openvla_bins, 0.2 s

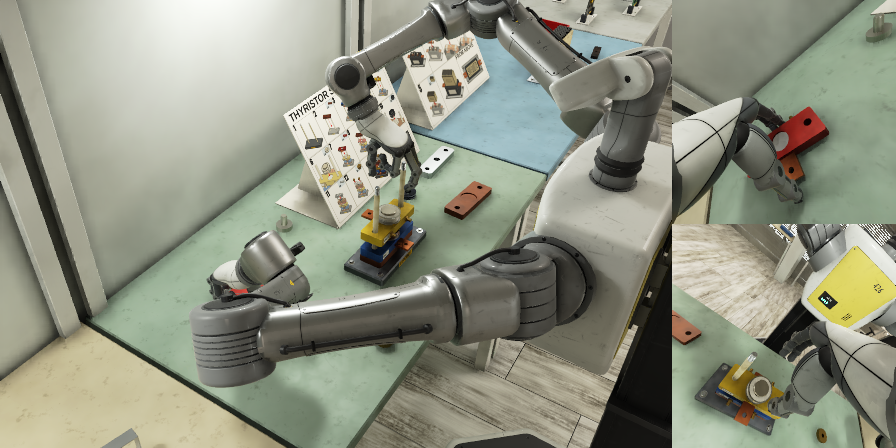R 117 -101 1382, 0 78 62, 83 35 -43, 70, tips 12 8 134, 26 94 135, 7 95 136, -11 43 69. L -197 168 1358, 0 79 62, 79 38 -48, 98, tips 9 6 133, 26 -108 135, 7 -108 135, -11 -43 72. Base. Camera 987, 0 -79 -62

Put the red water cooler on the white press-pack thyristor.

128 124 125 128 128 128 166 128 128 128 128 128 128 128 128 128 128 128 128 128 128 128 128 128 128 241 128 128 128 128 128 128 128 128 128 128 128 128 128 128 128
